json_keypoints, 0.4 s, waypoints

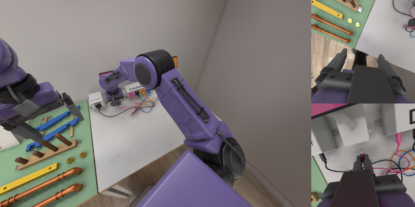R 651 -200 878, 23 -8 -97, -31 -95 1, 11. L 422 41 1117, 0 0 -100, 0 -100 0, 94. Base. Head -42 46. Camera 111 -54 1381, 52 -47 -72, -67 -74 0
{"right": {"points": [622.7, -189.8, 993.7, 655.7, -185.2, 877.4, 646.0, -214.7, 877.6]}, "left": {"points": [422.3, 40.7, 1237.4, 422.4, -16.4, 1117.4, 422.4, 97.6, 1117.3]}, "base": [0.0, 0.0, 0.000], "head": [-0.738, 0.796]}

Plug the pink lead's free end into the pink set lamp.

{"right": {"points": [633.3, -194.2, 983.6, 665.8, -191.7, 867.7, 660.9, -211.2, 867.6]}, "left": {"points": [421.9, 40.5, 1237.6, 421.9, -16.5, 1117.6, 421.9, 97.5, 1117.6]}, "base": [0.2, 0.0, 0.000]}
